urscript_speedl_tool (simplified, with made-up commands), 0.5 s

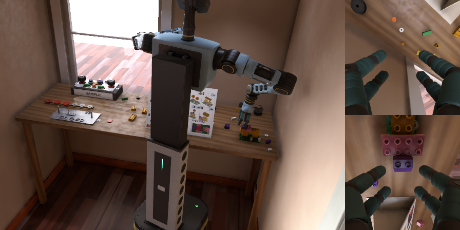R 471 993 1651, -15 99 -1, -17 -4 -99, 48, tips 19 -32 131, 19 32 131, -19 27 130, -19 -27 130. L 115 781 2025, 0 100 0, -92 0 -40, 47, tips 19 31 131, 19 -32 131, -19 -31 131, -19 31 131. Base. Camera 1904, 2 50 86, 100 -5 0

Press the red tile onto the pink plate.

right: speedl(in_tool([-0.045, -0.066, -0.205, 0.03, 0.12, 0.01]), a=5)
right: rq_move(150)
right: set_thumb([0.000, 0.000, 0.000])
right: set_index([0.000, 0.000, 0.000])
right: set_middle([0.000, 0.003, 0.001])
right: set_ring([0.000, 0.000, 0.000])
left: speedl(in_tool([0.000, 0.000, 0.000, 0.00, 0.00, 0.00]), a=5)
left: rq_move(147)
left: set_thumb([0.000, 0.000, 0.000])
left: set_index([0.000, 0.000, 0.000])
left: set_middle([0.000, 0.000, 0.000])
left: set_ring([0.000, 0.000, 0.000])
set_base([0.000, 0.000, 0.000])
